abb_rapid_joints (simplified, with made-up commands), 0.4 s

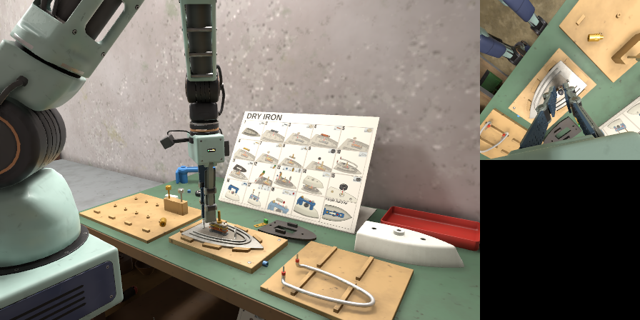R joints 41 34 57 125 -43 43 -105, 410 41 911, 0 0 -100, 50 87 0, 19. Torso joints 368. Base. Camera -108 -480 1204, 75 62 -23, 63 -78 -2
MoveAbsJ [41.3,34.0,56.5,125.5,-43.2,43.0,-105.3], v10, fine, tool0;
g_MoveTo 18.5;
Set_torso [367.9];
Set_base [0.0,0.0,0.0];

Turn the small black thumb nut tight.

MoveAbsJ [43.1,35.1,58.5,125.7,-45.1,43.9,-113.9], v20, fine, tool0;
g_MoveTo 6.5;
